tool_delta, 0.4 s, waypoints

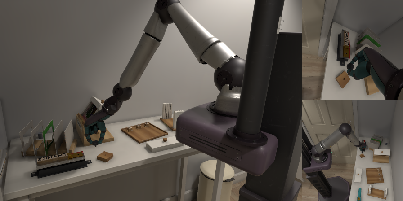R -215 438 841, 1 100 0, -100 1 -2, 11, tips 16 28 124, 16 63 126, 7 45 62, -10 43 56, -22 42 51. Base. Camera 533, 1 29 96, 100 -4 0

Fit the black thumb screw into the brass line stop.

R508525497498499404489t501514496i502486496m500500500r500500500l500500500 B500500500
